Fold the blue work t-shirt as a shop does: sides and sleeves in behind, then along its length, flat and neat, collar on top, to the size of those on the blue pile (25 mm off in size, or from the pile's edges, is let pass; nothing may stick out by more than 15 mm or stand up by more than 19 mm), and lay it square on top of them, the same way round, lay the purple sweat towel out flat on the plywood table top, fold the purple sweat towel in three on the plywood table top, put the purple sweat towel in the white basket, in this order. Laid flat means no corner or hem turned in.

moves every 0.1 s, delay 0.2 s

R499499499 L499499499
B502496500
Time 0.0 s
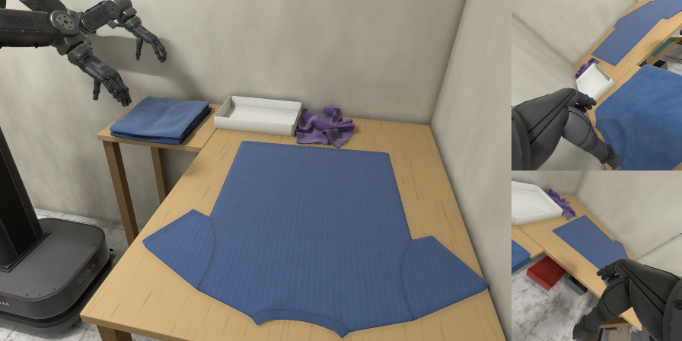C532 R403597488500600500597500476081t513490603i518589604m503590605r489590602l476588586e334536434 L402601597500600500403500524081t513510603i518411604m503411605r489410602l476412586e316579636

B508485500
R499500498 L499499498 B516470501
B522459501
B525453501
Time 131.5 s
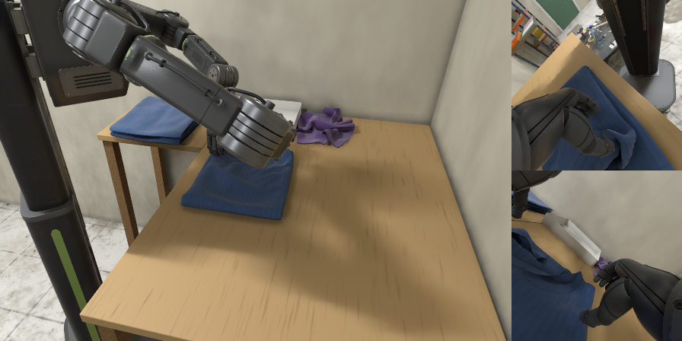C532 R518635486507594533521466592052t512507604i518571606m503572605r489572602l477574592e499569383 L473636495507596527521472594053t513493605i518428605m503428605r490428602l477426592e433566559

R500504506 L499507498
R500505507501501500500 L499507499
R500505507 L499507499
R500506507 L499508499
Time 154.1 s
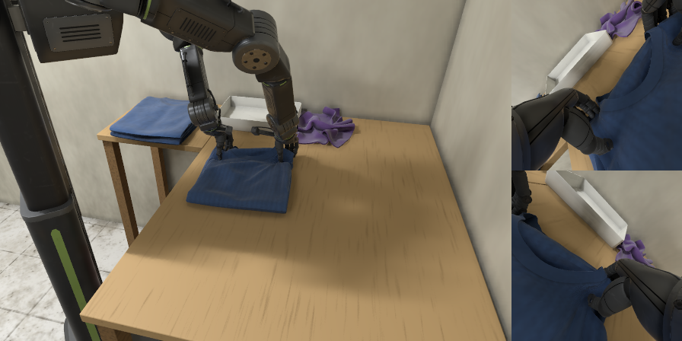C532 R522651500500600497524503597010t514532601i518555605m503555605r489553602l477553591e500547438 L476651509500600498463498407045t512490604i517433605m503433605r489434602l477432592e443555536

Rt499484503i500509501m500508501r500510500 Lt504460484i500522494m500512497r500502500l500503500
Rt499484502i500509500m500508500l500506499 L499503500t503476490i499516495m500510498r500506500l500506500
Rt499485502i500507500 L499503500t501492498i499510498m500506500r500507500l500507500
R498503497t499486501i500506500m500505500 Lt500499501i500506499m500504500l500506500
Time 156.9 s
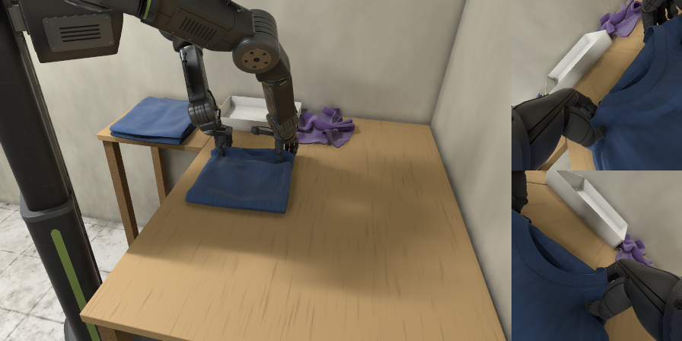C532 R522651499500600496524504597016t513528603i517556605m503557605r489555602l477557591e501547438 L476651509500600498463498407015t513471603i517444605m503443605r489446603l477445591e443555536

Rt503522489i499486495l500497500 Lt502484493i500511497m501506498r500502499l500501500
Rt504525486i499483494m501491497r500496500 Lt504472485i499517494m501510497
R498503499t504527484i499482493m501490497r500496500l500497500 Lt505468480i499520492m500512496
Rt505529482i499480492m501489496r500496500 Li499520492r500502500
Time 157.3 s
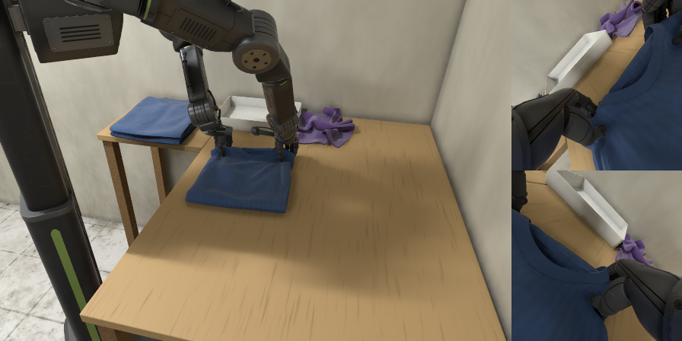C532 R522651499500600497524503597006t513535601i518553604m503554604r489554602l477554591e500547438 L476651509500600498463498407011t513468602i518446604m504444604r489446603l477446591e443555536

Rt505530481i499479492m500489496l500498500 Lt505470481r500503500l500501500
Ri500479491m500488495r500496500l500498500 Lt505470481i499521492m501512496l500502500
R499503498t506530480i502478491l500498500 Lt505469481r500504499
Rt506531480i502478491r501496499l500498500 Ll500502500
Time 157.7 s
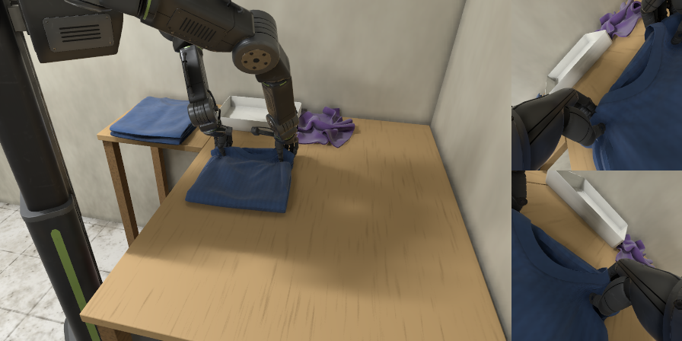C532 R522651499500600497524503597005t512536601i514553605m504553605r489552603l477552591e500547438 L476651509500600498463498407008t514466601i518446604m503445604r489447603l477447591e443555536

Li502521491m501512495
Rm500488495 L498504501t505468480i503522491r501504500
Rm500487495r501493497l500499500 Lt505468480l500501500
Lm500512496
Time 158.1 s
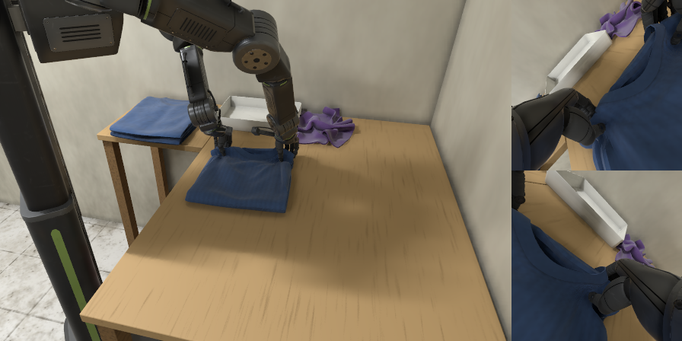C532 R522651499500600497524503597003t514536601i521552605m504553605r490551603l477550592e500547438 L476651509500600498463498407007t515466602i519447605m504446605r489448603l477449591e443555536

Rt504531479i496478490l500499500
Rl500499500 Lr500503499
Li501523491m501512495l500501500
hold
Lt505467479r500503499
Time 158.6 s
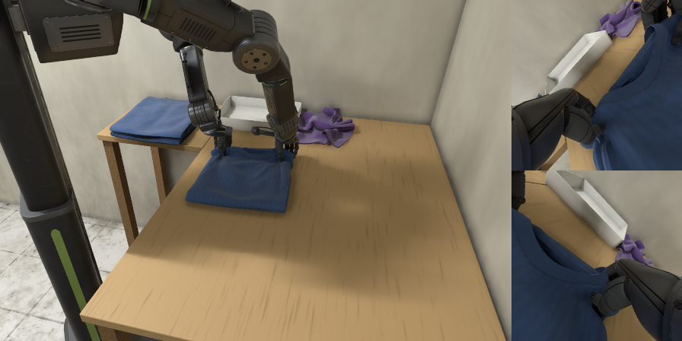C532 R522651499500600497524503597003t514536602i519552605m503552605r490549602l477548592e500547438 L476651509500600498463498407007t514466602i516447605m503447605r489449603l477450591e443555536

R498502498 L498503500i500523490
R498500498499500501500 L498501500499500501500r500504499
R499498498m501487494l500499500 L499499500l500501500e496502504
R499495498498500501500i498477490 L499496500498499501500m500512495
R498492498498500500500 L499493500498499501500t504466478m500512495
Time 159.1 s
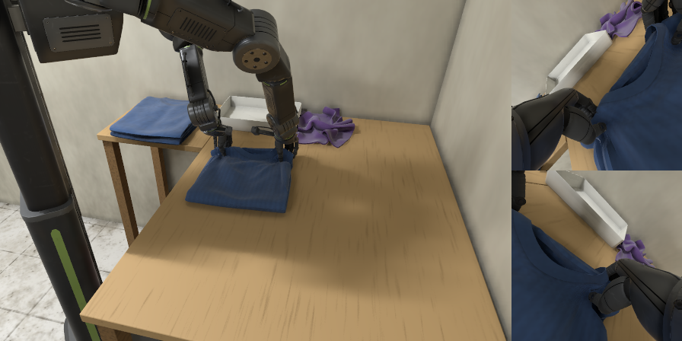C532 R522651499499600496524504597003t514537602i519552605m503552605r490549602l477548592e501547438 L476651509500600498463498407007t515466602i518447605m504447605r489450603l477451591e443555536

R498489498498500500500 L499490500497499501500i498524490
R498486498498500500500t505532479i500477489 L499488500497499501500m501512495
R499484498498500500500 L499486500497499501500r501504499l500501500
R498484498497500500500 L499485500497499502500t504466478i499525489
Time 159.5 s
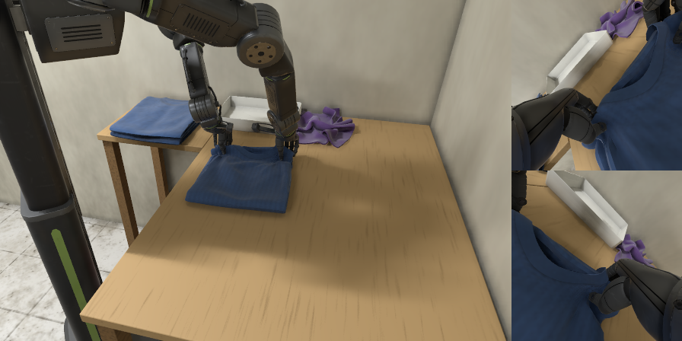C532 R522649499499600494524506597003t513536602i516552605m504552605r490547601l477547592e502544438 L476649509498600496463495407006t515466603i518447606m503449605r489450603l477452591e442555539

R498484498497500501500e505484502 L499484500497500502500m501512495
R497483498496500502500m500487494e505485499 L499483501496500502500t504465477r500504499
R497482498496500502500e505484498 L500483501496501501500l500501500
R496481497496500502500e506484498 L500483500496501502500i497525488
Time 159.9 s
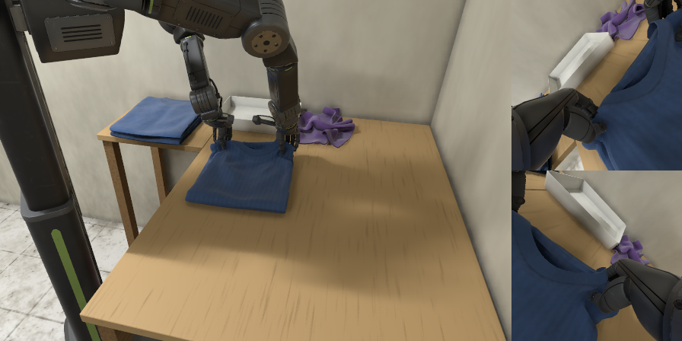C532 R523644499498600491524509597003t513537602i516552605m504552605r490547601l477547592e504539438 L476644509496600492464491407006t515466603i519447606m503449605r489451603l477453591e442552542

R496481496496501501500e506484497 L499483500496501502500
R496481496495502501500e506486495 L499482499496501502500
R496481496495502501500e505486493 L499482499496501501500m500512494
R496482496496501501500e505489493 L499483499496501501500
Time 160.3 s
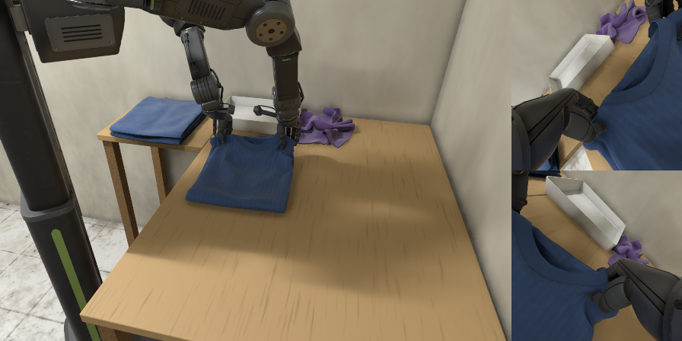C532 R522638498496599487524514596003t513537602i516552605m505552605r490547601l477547592e506534437 L476638509494599488463486408005t516466603i519447606m504449605r489452603l476454591e442548546

R496482497496501501500e504491492 L500484499496502502500e502484508
R496484497496501501500e504493492 L500484499496502502500t504464476e503483507
R497485497496502501500e504494492 L499485499496501502500e503484505
R498486497497501501500e503495493 L499486499497501501500
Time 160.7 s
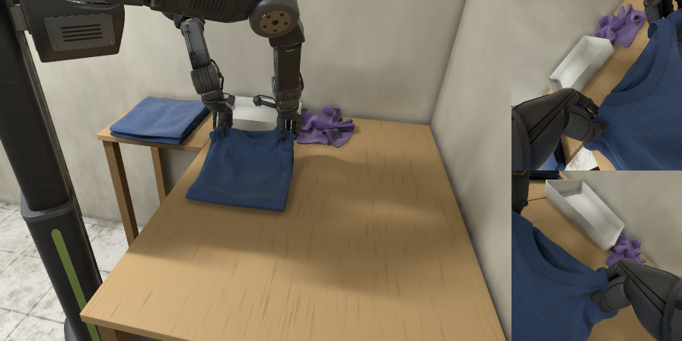C532 R522632497495598482525519595003t513536602i516552605m505551605r490547601l477547592e508529435 L476633509493598483462482409005t516466603i519448606m503450605r489452603l476454591e442543549

R498487496497501501500e503496492 L499488499497501501500
R497489497497501501500e502497493 L499489499497501501500
R497490497e502499493 L499491500
R498492498498501500500e501500494 L499492500498500501500
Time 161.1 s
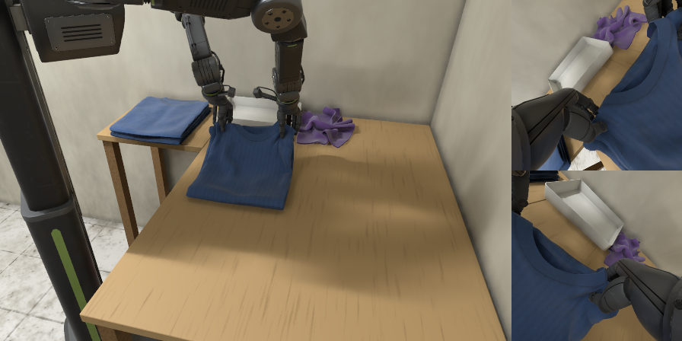C532 R522628496494597478526523594003t513536602i516552605m505551605r490547601l477547592e509526433 L476628508491597480461478411005t516466603i519448606m503450605r489452603l476454591e442538551

Rt506533478e501503495
hold
R498499499
Ri500476489l500499500
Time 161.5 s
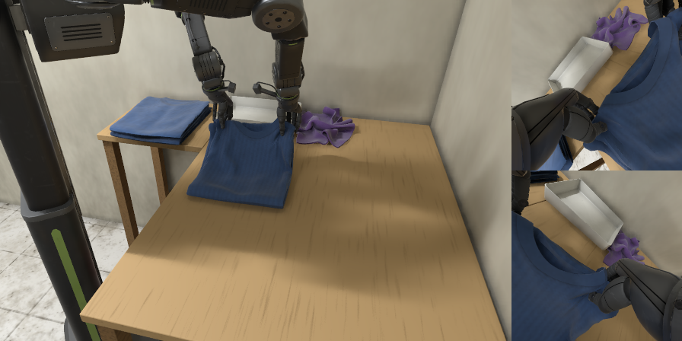C532 R521626495493597476527525593003t513536602i516552605m505551605r490547601l477547592e509526431 L476626508490597478461476411005t516466603i519448606m503450605r489452603l476454591e442537553

hold
hold
Rm499486494
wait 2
Rt505533477
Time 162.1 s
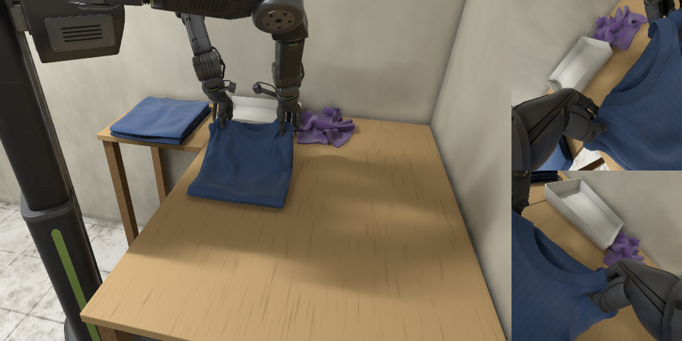C532 R521626495493597476527525593003t514537602i518552605m504552605r490547601l477546592e510526430 L476626508490597478461475411005t516466603i519448606m503450605r489452603l476454591e442537553

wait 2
R498497499 L499497499
R498495498 L499495499500501500500e504491499
R498492497500501500500e502500493 L499492499e506487498
R498490497e502501490 L499490499e507485498
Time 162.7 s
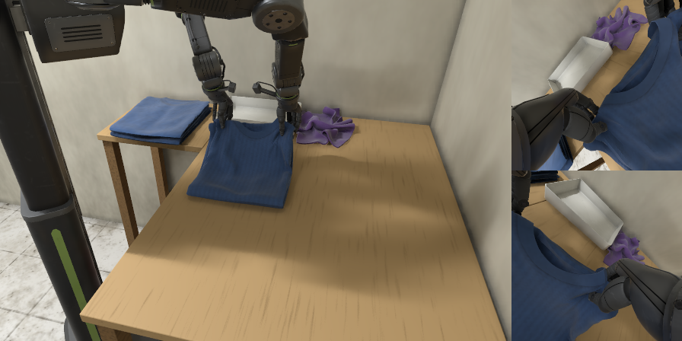C532 R521626495493597476527525593002t513536602i517552605m502551605r490546601l477546592e510526430 L476626508490597478461475411005t516466603i519448606m503450605r489452603l476454591e442537553

R498488497e502501489 L499489499500501500500e505486500
R498487497500501500500e502498488 L499487499
R498486496500502500500e502497488 L499486499500502500500
R498485496e502497488 L499485499500502500500
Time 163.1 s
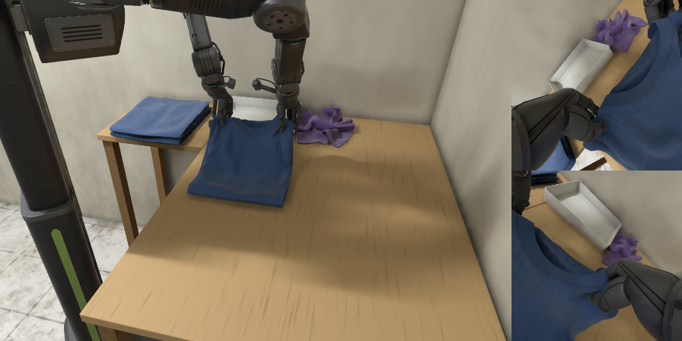C532 R521622494493597476528525593002t513536602i517552605m502551605r490546601l477546592e510525427 L476623508490597478460475412005t516466603i519448606m503450605r489452603l476454591e444532552

R498485496500502500500e502496487 L499485499500502500500
R498484496e502497488 L499484499500502500500e502486502
R498483496500502500500e502498487 L499482499500502500500e506480498
R498481496e502497487 L499481499500502500500e505477499
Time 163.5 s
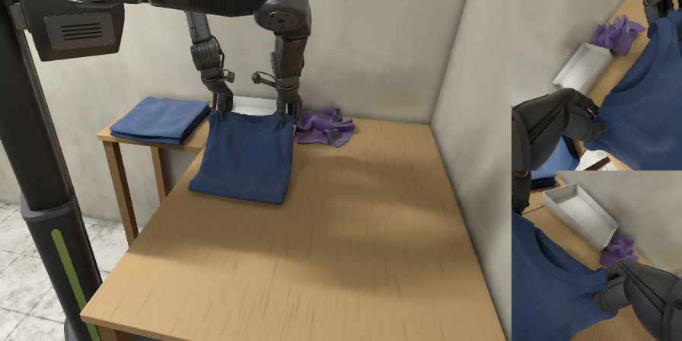C532 R521618493492597477530525592002t513536602i517552605m502551605r490546601l477546592e511524423 L476618508489597478458476413005t516466603i519448606m503450605r489453603l476454591e444528553

R498480495500502500500 L499480499500502500500e503480500
R497479496500502500500 L500479499500502500500e500484502
R497479496500503500500 L499479499500503500500e501479501
R497478496 L499479499
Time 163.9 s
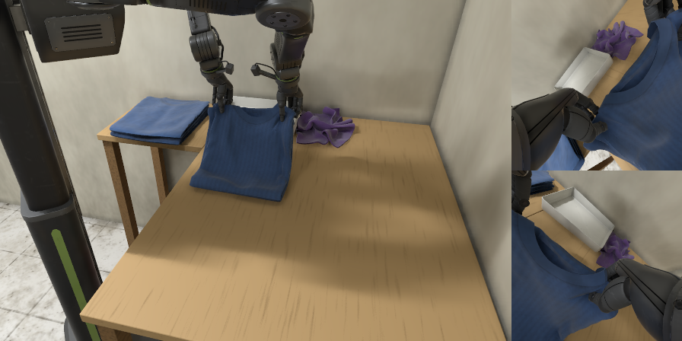C532 R521612492492597477532524592002t513536602i517552605m502551605r490546601l477546592e512523418 L476612507489597478456476414005t516466603i519448606m503450605r489453603l476454591e445522553

R498478496500502500500e502492495 L499478500500503500500e503473497
R498478495500502500500e501487492 L500478499e501474499
R498477495500503500500 L500477499500503500500
R498477495500504500500 L500477500500504500500
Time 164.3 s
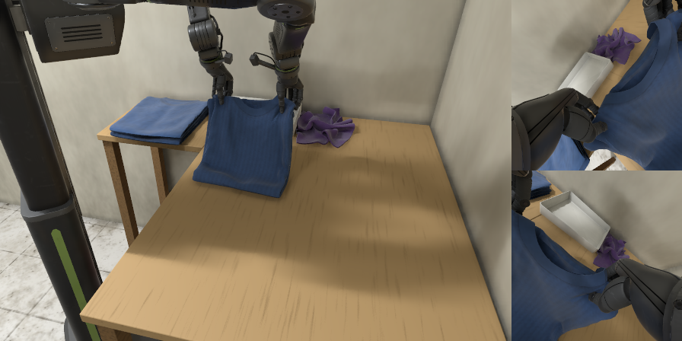C532 R520605491492597477534524591002t513536602i517552605m502551605r490546601l477546592e512519415 L477605507488597479453476415005t516466603i519448606m503450605r489453603l476454591e446515553

R497477496501506500500 L499477501501506500500
R497476496502507500500 L500477503501507499500
R496476496502508499500 L500476504502508499500
R496476496502508499500 L501477506502508499500
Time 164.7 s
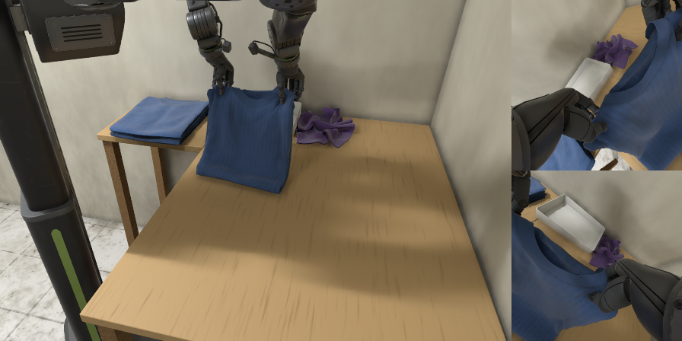C532 R520598489491597479539523589002t513536602i517552605m502551605r490546601l477546592e513514412 L477598507487597480449476417005t517466603i519447606m503450605r489453603l476454591e445508553

R496477496501508499500 L501477507502507499500
R496477496501507499500 L501477508501507498500e489481506
R495478497501507499500 L502478509501507498500
R495479498502507499500e499489494 L502478510502508499500
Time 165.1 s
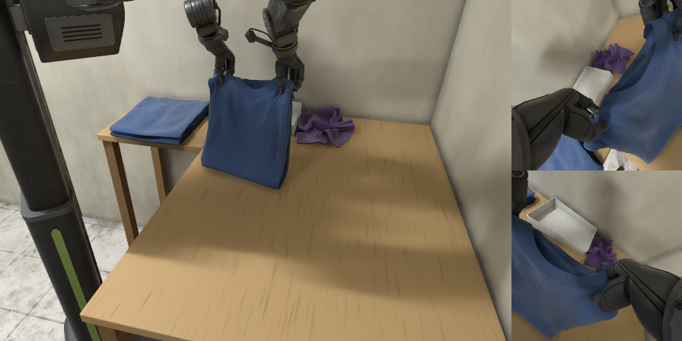C532 R519590488490598482547521586002t513536602i517552605m502551605r490546601l477546592e512511408 L478590510487598483442479422005t517466603i519447606m502450605r489453603l476454591e442502555

R495479498502507499500e499489494 L502479511502507499500
R495480498502507499500e498488496 L502480510502507499500
R495482498501508499500e499492497 L503482510501508499500
R495483498501510499500e499493497 L503483511501510499500
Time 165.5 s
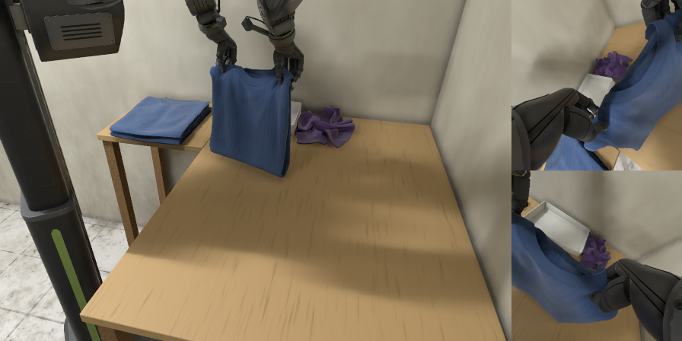C532 R518583488490598485554518582002t513536602i517552605m502551605r490546601l477546592e512507405 L479583513488598486435481427004t518466603i519447606m502451605r489453603l476454591e439495557

R495483499501511499500e499493500 L504484512501511498500
R494485499501512499500l500499500e499493501 L505485512501512498500i497526488e483496512
R494486500501512499500e499493502 L506486513501511498500e483499512
R494487500501511499500 L507487513501511499500e484500512
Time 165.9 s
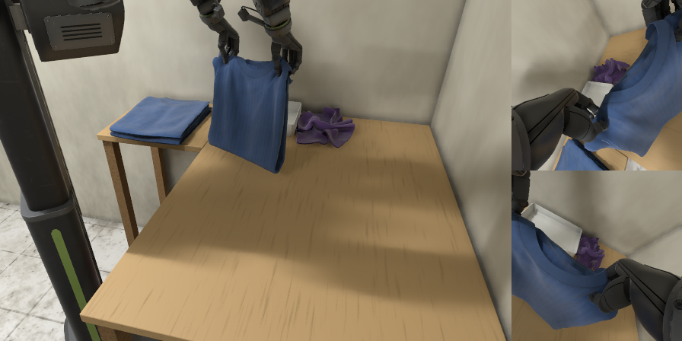C532 R517578487489599487563517576002t512537602i517552605m502551605r490547601l477546592e511504404 L480578517488599489427483434004t518466603i519447606m502451604r489453603l476454591e434491560

R494488500501510499500 L507488513501510499500r500502499l500501500e486498509
R495489500500509499500 L507489512501509499500e488496507
R495490499500508499500 L506490511501508499500
R495491500500508499500 L505492510501507499500
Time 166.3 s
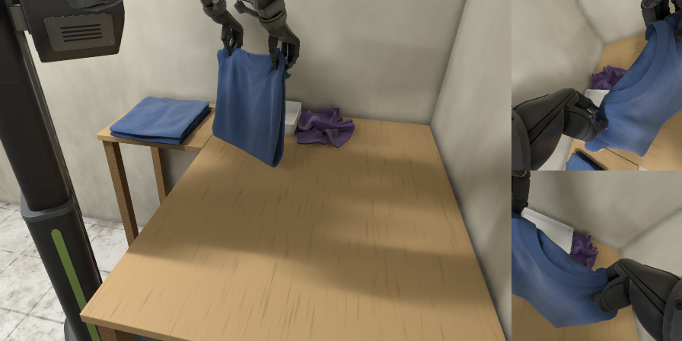C532 R515574487489599490572515568002t512537602i517552605m502551606r490547601l477546592e511502404 L483574521488599491419485444004t518465603i518447606m502451604r489454602l476454591e428491564

L503494507500505499500r501502500
R497496500500503500500 L501496504500503499500m502511495
L500498501
R499499499
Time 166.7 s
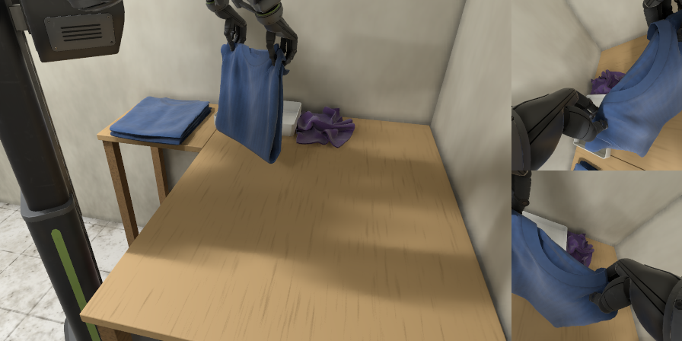C532 R514571488489599491577514562002t512537602i518552605m502551606r490547601l477546592e511500405 L485571524488599493415486450003t519465603i518447606m502451604r489454603l476455591e425489566

hold
hold
hold
hold
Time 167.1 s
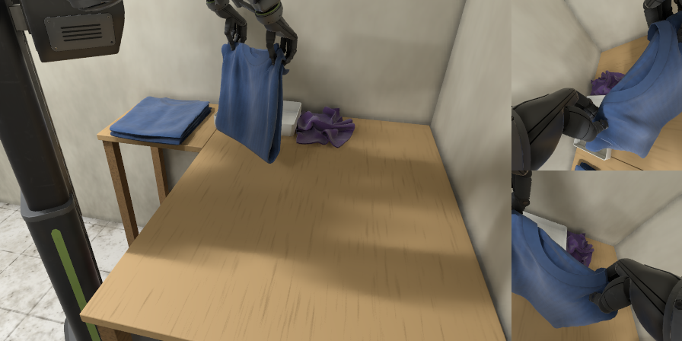C532 R514571487489599491578514561002t512537602i518552605m502551606r490547601l477546592e511500405 L485571524488599493414486451003t519465603i518447606m504451605r490455603l476455591e425489566

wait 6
B500500503
B498501512
B496503524
B495504536
B494505547
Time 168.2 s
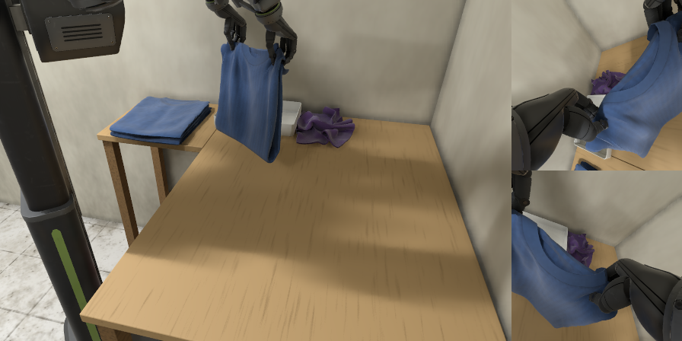C532 R514571489489599491577515563002t512537602i518552605m502551606r490547601l477546592e511500407 L484571525488599493415486449003t519465603i518447606m504451605r490455603l476455591e423489567

B492506557
B491507565
B490508572
B489508576
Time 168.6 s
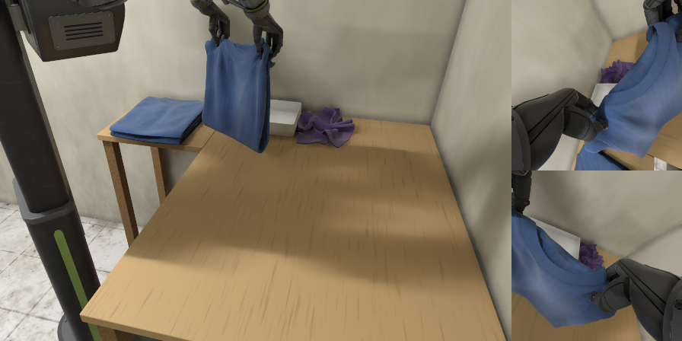C532 R504571505490599489568514572002t512537602i518552605m502551606r490547601l477546592e513500422 L470571537489599491422486439004t519465603i518447606m504451605r489454603l476455591e404489570

Lt501465476 B488508579
B489508580
B489508580
B489508576
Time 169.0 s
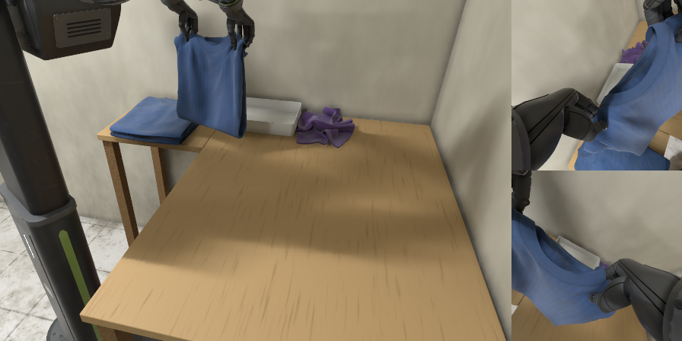C532 R484571528493599487551515585002t513537602i518552605m502551606r490547601l477545592e510500449 L444571552492599489437486423004t518465603i518447606m504451605r489454603l476455591e372489569

B490508571
R500499498501500500500 B491507564
B492506556
B493505546
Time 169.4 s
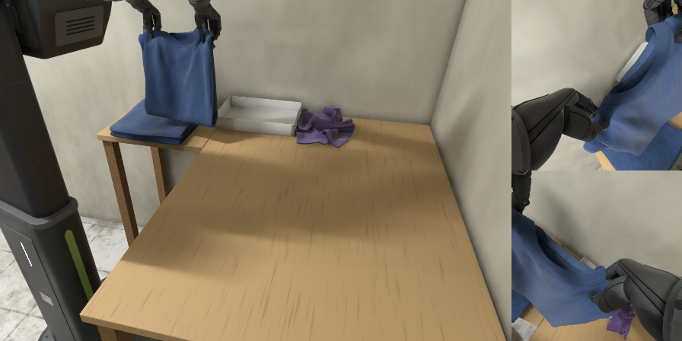C532 R458571546496599486530515594002t513537602i518552606m502551605r490546601l477545592e502500476 L414571561494599487456486411004t517465603i518447606m505451605r489454603l476455591e340489562

B495503535
B497502524
Lm499512494 B499501511
hold
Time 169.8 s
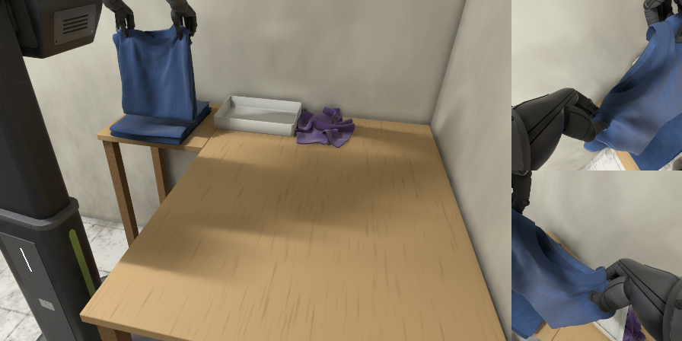C532 R441571554498599486517514598002t514537602i518552606m502551605r490546601l477545592e494500491 L394571563496599487469486406004t517465603i518447606m505450605r489453603l476455591e322489553

hold
Lt503464476r500503499
hold
hold
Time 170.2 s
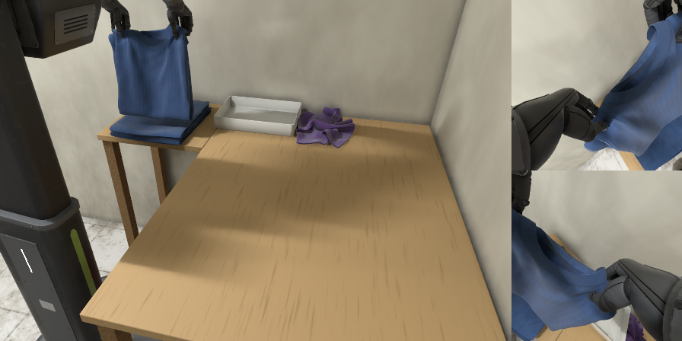C532 R439571556498599486515514598002t514537602i518552606m502551605r490546601l477545592e493500493 L392571563496599487471486405004t516465603i518447606m502451605r489453603l476455591e319489552

Li498527487
hold
hold
hold
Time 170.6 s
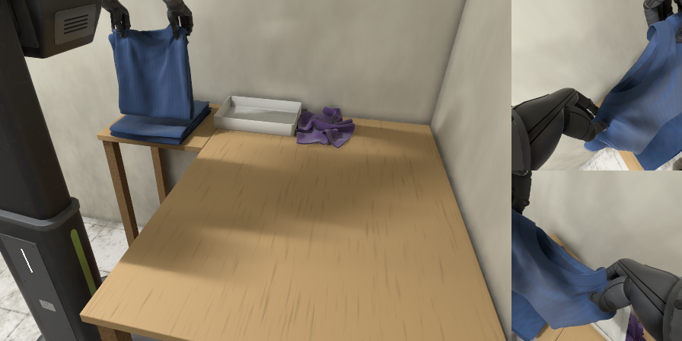C532 R439571555498599486515514598002t514537602i518552606m502551605r490546601l477545592e493500493 L392571563496599487471486405004t516465603i518447606m502451605r489453603l476455591e319489552

hold
R497499495 L497499496
R494499491500501500500 L495499493500501500500
R492499488 L492499490
R491500487500502500500 L491500489
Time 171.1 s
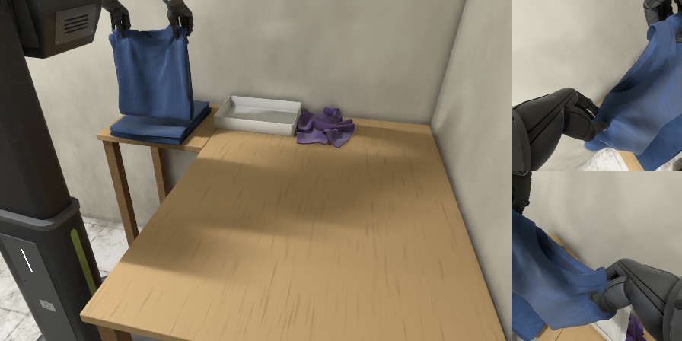C532 R439571555498599486515514598002t514537602i518552606m502551605r490546601l477545592e493500493 L392571563496599487471486405004t516465603i518447606m502451605r489453603l476455591e319489552

R490500485500502500500 L491500488500501500500
R490501485500502500500 L491501488
R489501484500502500500 L491501488500502500500
R490502484500502500500 L490502487500502501500
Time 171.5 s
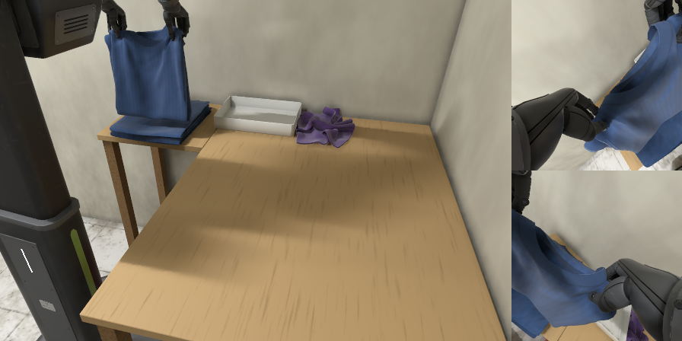C532 R436571551497599487517514598002t514537602i518552606m502551605r490546601l477545592e493500493 L390571560496599487470486406004t516465603i518447606m502451605r489453603l476455591e317489552

R490502484500502500500 L490502487500502501500
R490503484499502500500 L491503487500502501500
R491508484499502500500 L492507486500502500500
R492513485e496505506 L493512487e499506502
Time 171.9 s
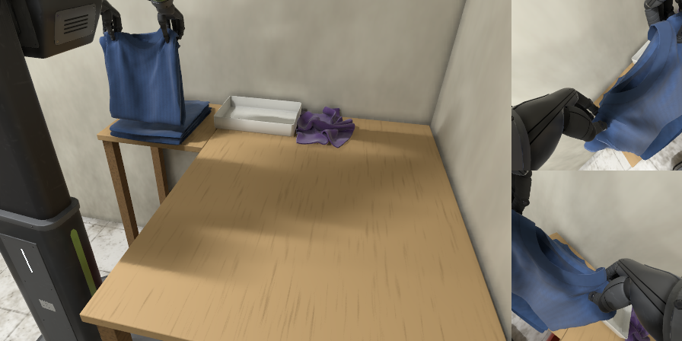C532 R433572547497599487519513597002t514537602i518552606m502551605r490546601l477545592e492501493 L387572556495599487468486406004t516465603i518447606m502451605r489453603l476455591e314490551

R494518488500501500500e496508506 L494518489e502509504
R495520491 L496521492499501500500
R498522497499501500500 L498522498
R500522503 L500522503499500501500e500520507
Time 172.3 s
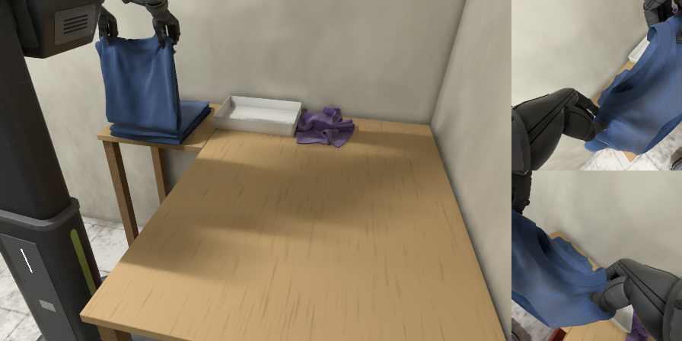C532 R430576542497599486521514597002t514537602i518552606m502551605r490546601l477545592e491503495 L384576552495599487466486407004t516465603i518447606m502451605r489453603l476455591e313492552

R502521510498500501500 L501521510499500501500e498525506
R503521514498500501500 L502521514498500501500e499525505
R503521516 L503521517e499525504
R503521517499500500500 L503521517498500500500e499525503
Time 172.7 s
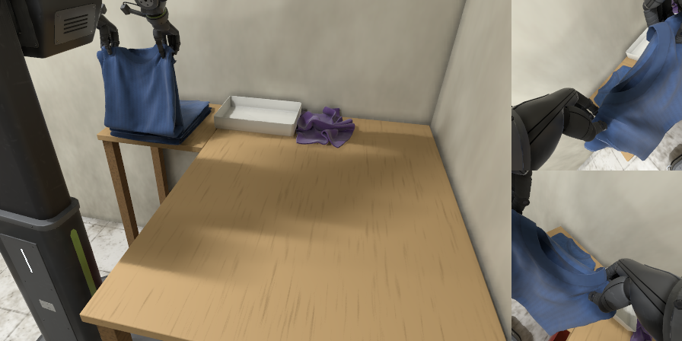C532 R430583543497599485521515596002t514537602i518552606m502551605r490546601l477545592e490507497 L384583553494599486465485407004t516465603i518447606m502451605r489454603l476455591e314498553

R503521516499500500500 L503521517e500522503
R504521516499500500500 L503521516499499500500e504519503
R504520515499500501500 L503520516t503464475
R504520515499500501500 L504520515499500501500
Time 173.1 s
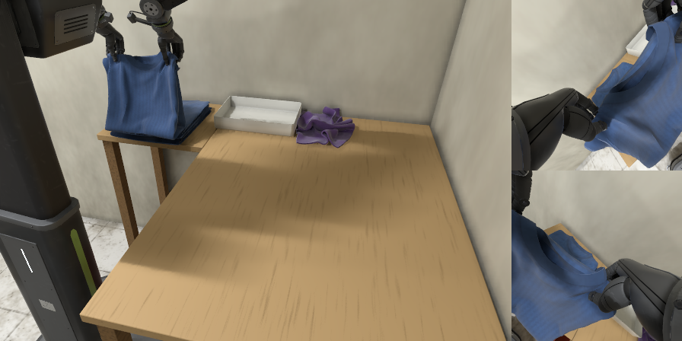C532 R431590549496598483521518596002t514537602i518552606m502551605r490546601l477545592e488511500 L385590559494598483465482408004t516465603i518447606m502451605r489454603l476455591e314506555

R504519515499500501500 L504519515
R504519515499500500500 L504519515499500500500
R503518516499500500500 L503518516499500500500
R503518515 L503517516499500500500e507515502
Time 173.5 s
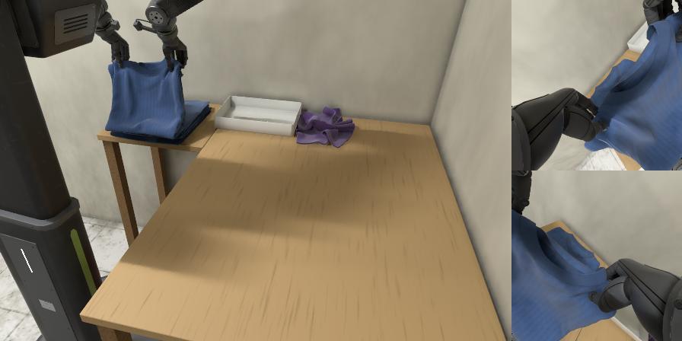C532 R432597554495598481521520596002t514537602i518552606m502551605r490546601l477545592e486515502 L386597564493598482465480408004t516465603i518447606m502451605r489454603l476455591e316510556

R503516515499500500500e489509508 L503516515e504519502
R504516514e491509507 L503516514499500500500
R503514514499500500500e488508509 L503515514499499500500
R503514514 L503515513
